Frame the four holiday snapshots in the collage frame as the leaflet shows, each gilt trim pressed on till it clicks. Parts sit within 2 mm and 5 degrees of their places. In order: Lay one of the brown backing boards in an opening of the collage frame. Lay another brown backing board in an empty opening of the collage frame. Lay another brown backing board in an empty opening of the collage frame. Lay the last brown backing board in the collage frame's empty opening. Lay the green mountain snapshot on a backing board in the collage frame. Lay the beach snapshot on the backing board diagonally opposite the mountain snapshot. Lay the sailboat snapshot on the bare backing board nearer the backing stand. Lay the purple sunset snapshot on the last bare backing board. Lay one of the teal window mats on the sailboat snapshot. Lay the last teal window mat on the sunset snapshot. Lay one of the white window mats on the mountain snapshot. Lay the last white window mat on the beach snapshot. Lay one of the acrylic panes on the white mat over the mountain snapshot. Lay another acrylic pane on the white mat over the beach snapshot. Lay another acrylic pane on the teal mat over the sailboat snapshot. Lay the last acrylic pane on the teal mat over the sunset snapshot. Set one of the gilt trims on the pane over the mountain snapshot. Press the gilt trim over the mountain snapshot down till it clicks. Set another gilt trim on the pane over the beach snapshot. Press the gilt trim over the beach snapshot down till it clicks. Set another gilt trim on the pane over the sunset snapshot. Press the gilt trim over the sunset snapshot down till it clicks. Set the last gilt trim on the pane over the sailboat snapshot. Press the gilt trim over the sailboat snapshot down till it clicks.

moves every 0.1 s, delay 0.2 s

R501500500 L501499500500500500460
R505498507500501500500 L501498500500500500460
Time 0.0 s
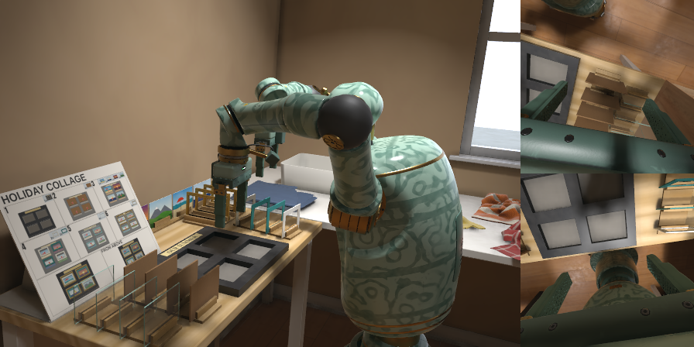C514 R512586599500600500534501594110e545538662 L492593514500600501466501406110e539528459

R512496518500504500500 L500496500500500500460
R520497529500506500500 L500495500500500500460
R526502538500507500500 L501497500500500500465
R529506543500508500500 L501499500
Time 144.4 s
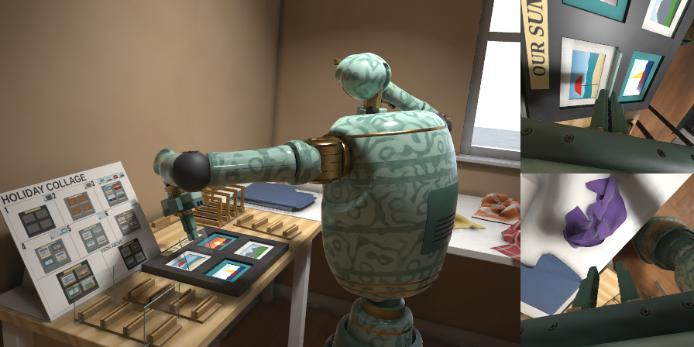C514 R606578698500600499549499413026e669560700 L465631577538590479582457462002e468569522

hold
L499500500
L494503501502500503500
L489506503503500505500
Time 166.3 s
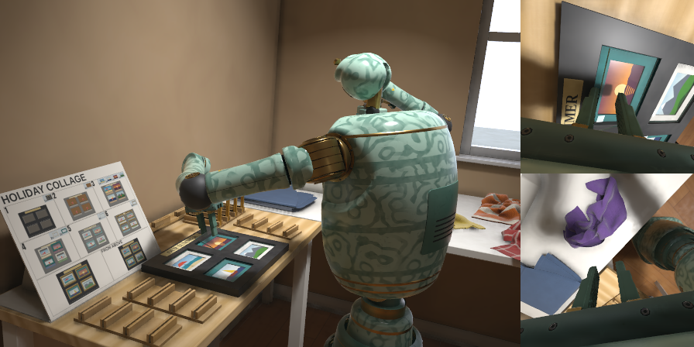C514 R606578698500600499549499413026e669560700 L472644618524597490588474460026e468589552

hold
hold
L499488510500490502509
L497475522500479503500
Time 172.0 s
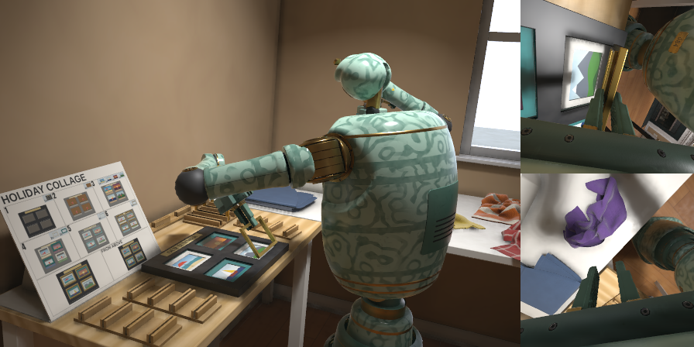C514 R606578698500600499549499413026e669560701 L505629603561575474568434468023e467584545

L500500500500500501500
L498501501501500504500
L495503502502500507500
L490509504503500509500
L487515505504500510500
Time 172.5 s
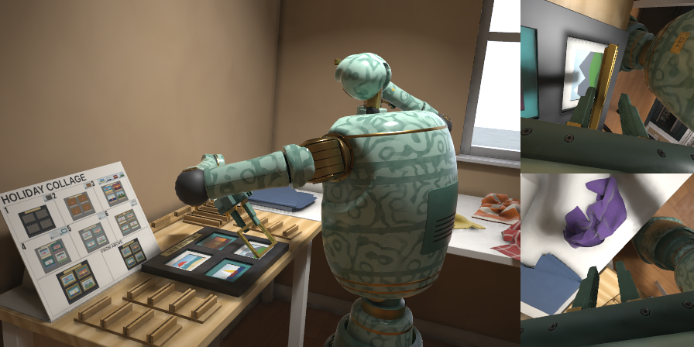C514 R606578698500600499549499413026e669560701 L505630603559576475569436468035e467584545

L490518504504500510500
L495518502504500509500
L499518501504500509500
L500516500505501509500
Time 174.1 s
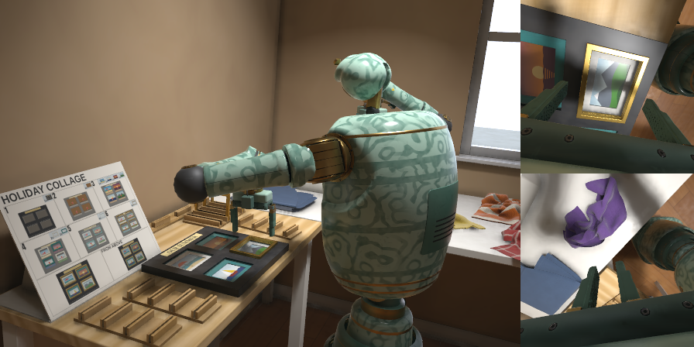C514 R606578698500600499549499413026e669560701 L506635604506600498591493459110e466582543

L500500500500500500500
hold
hold
L499512496e503509495
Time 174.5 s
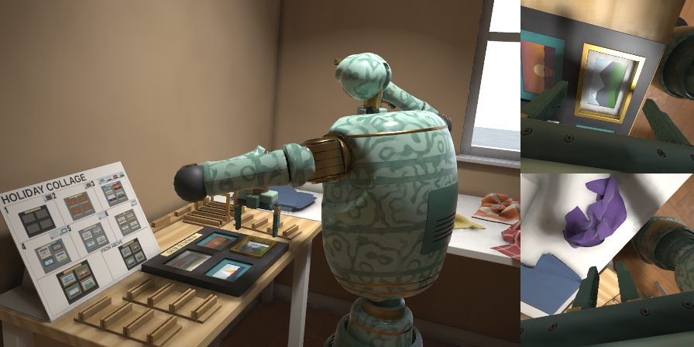C514 R606578698500600499549500413026e669560701 L508634603502600500591499459110e466582544

L498524493499500501500
L499527493
L500522496
L500513498
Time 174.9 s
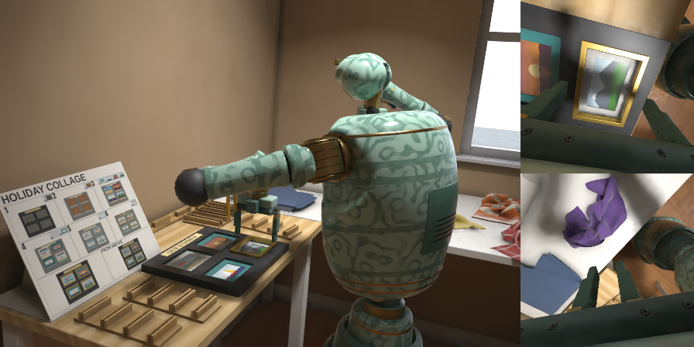C514 R606578698500600499549499413026e669560701 L507639602501600499591499459110e467585542

hold
L500500499
L501499499500500500478
hold
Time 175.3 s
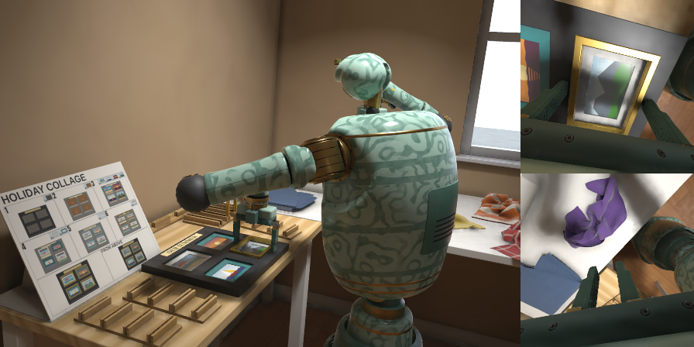C514 R606578698500600499549500413026e669560701 L507645601501600499591499459110e468587541

hold
hold
hold
L501502500
L501504500
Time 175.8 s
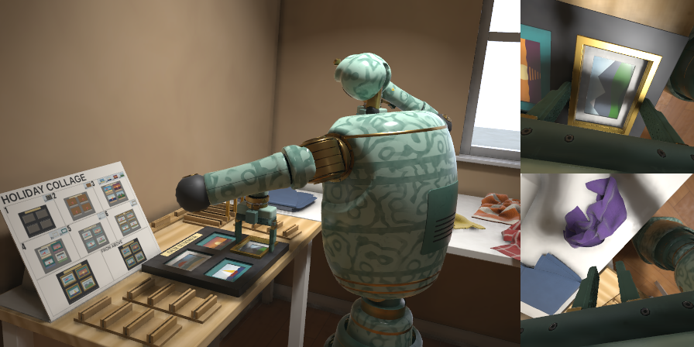C514 R606578698500600499549499413026e669560701 L507645601501600499591499459098e468587541

L501506500
L501508500
L501510500
L501511500
hold
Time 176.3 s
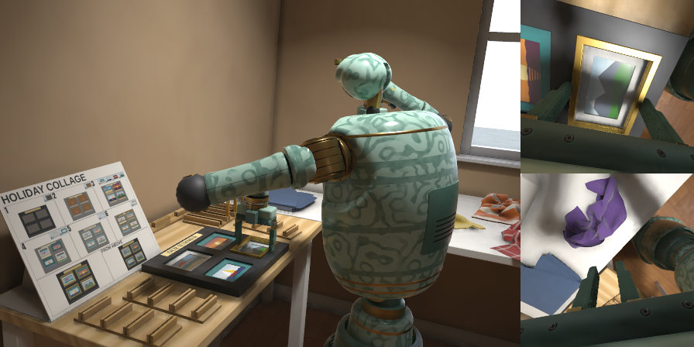C514 R606578698500600499549500413026e668560701 L507645601501600499591499459098e468587541

L501510500
L501506500
L501501500
L501499500
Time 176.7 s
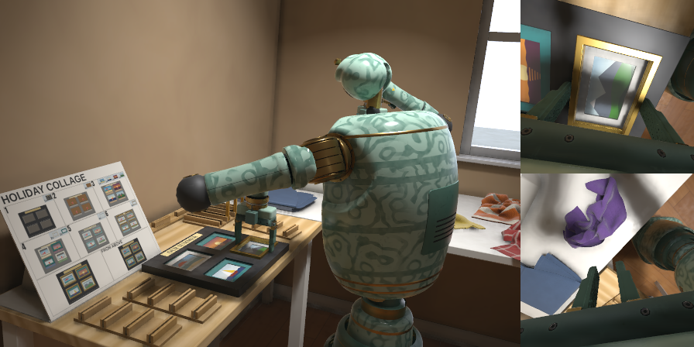C514 R606578698500600499549500413026e668560701 L507645601501600499591499459098e468588541

L501497500
hold
hold
L501497500500500500512
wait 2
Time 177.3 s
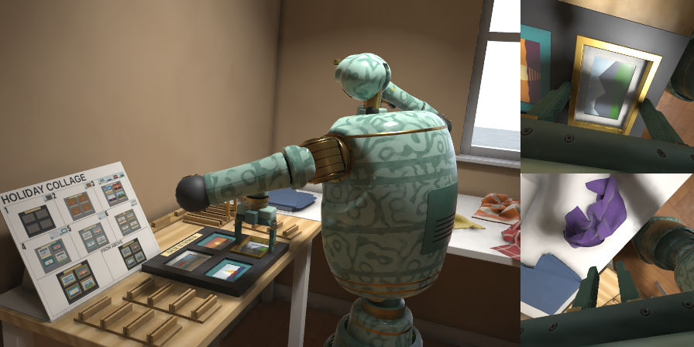C514 R606578698500600499549499413026e669560701 L507645601501600499591499459098e468588541

hold
L500496500
L500490500
L494483500500495500460
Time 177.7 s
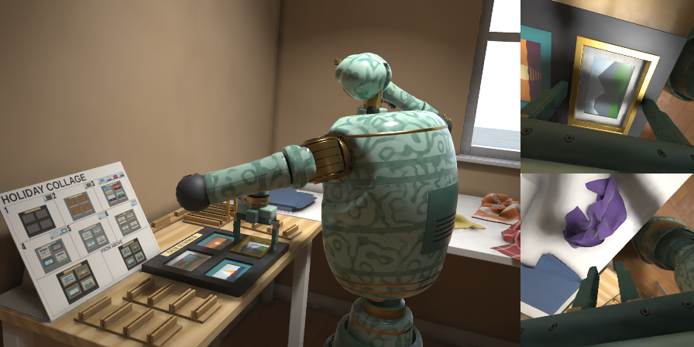C514 R606578698500600499549500413026e669560701 L507645601501600499591499459110e468587541

L481479500500486500460
L467478500500476500460
L456479501500468500466
L450479501500463500500
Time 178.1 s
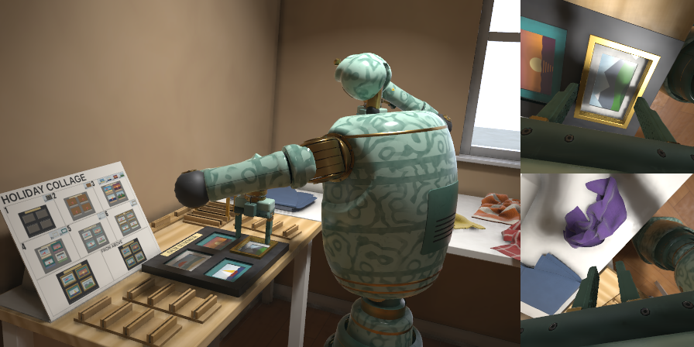C514 R606578698500600499549500413026e669560701 L504638602501600499594499467069e467584539

L448479500500462501500
L448479500500462501500
L448479500500462501500
L448479501500462501500
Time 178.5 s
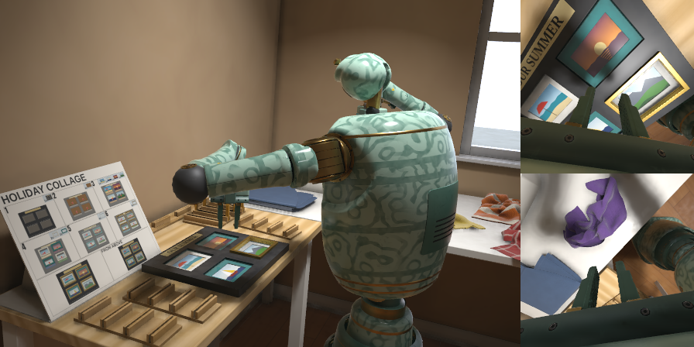C514 R606578698500600499549500413026e669560701 L484630602501600500599499517035e467579532

L448478501500462501500
L448478500500462501500
L448479500499462501500
L449479501499463501500
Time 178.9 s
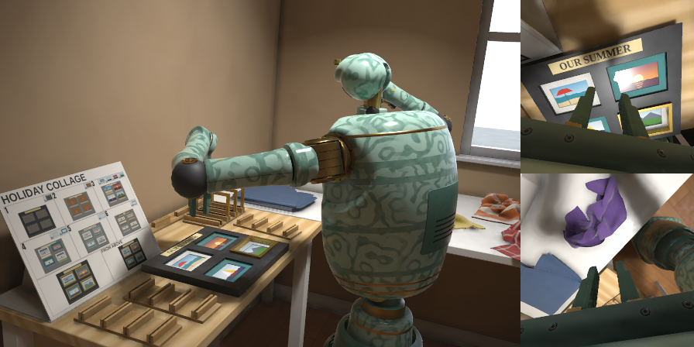C514 R606578698500600499549500413026e669560701 L463621603501600500575499566035e467575531

L449479501499463502500
L453480500500465502500
L461484500500471502500
L474489500500481502500
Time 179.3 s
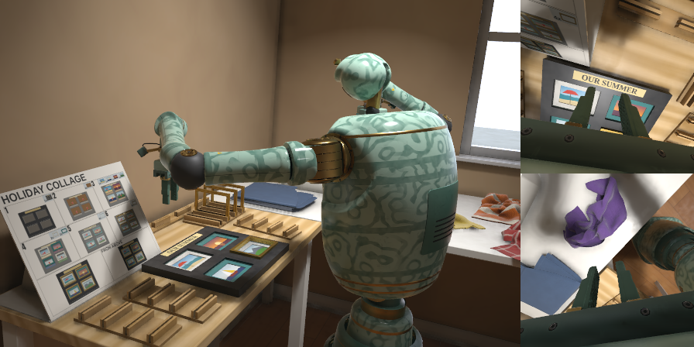C514 R606578698500600499549500413026e669560701 L441612603501600500530500596035e465571537

L488495501e499493507
L497499500499498501500
hold
hold
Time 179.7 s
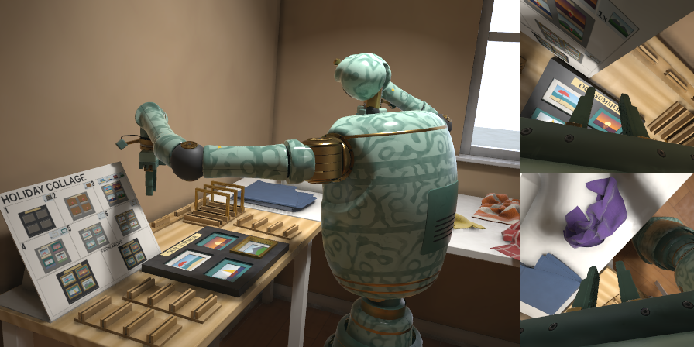C514 R606578698500600499549500413026e669560701 L429607603500600500500500600035e464568542

B500499496
B499496484
B497491468
B496486453
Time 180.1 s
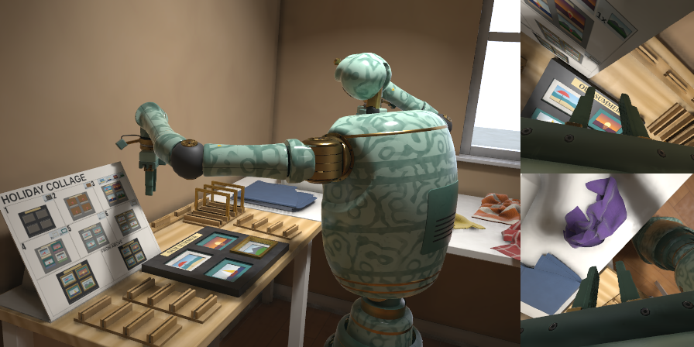C514 R607578698500600499548499412026e669560700 L429607604500600500500500600035e464567543

B495483442
B495481433
B494480429
B494480430
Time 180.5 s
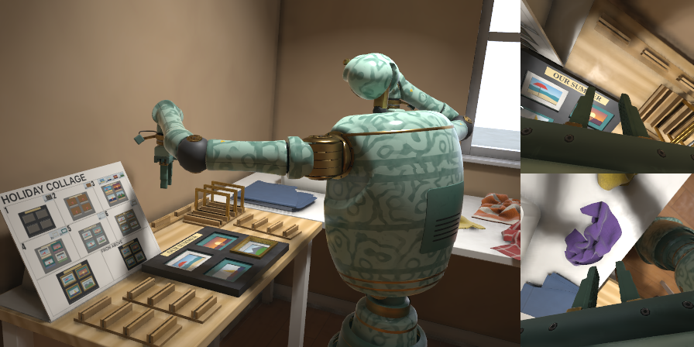C514 R627578699500600499537499407026e689560693 L439607628500600500513500599035e466567562

B495482435
L500499499 B496485445
B497488459
B498492475
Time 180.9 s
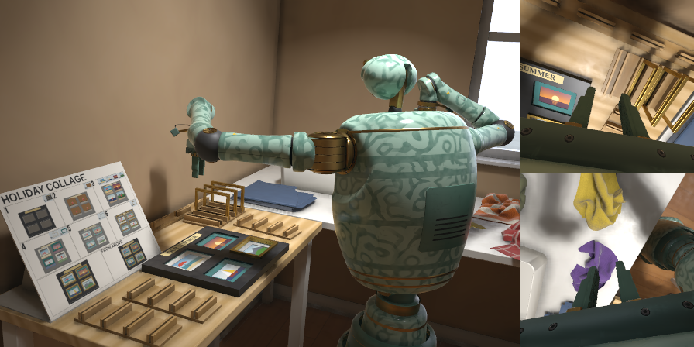C514 R658578696500600499518500402026e718560678 L460607663500600499532501595035e473567593

hold
hold
hold
hold
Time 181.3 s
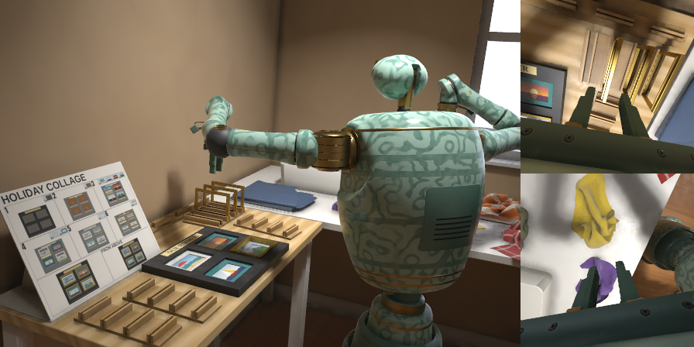C514 R671578692499600499510500400026e729560669 L471607676499600499540501592035e478567606

hold
L499508502
L496518505
L496524506500501500500
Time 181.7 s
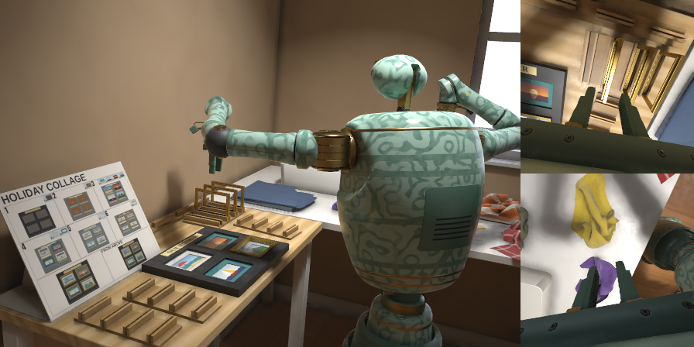C514 R671578692500600499510499400026e729560669 L471607676500600500540501592035e478567606

L497522505
L499514502
L499505500501500500500
hold
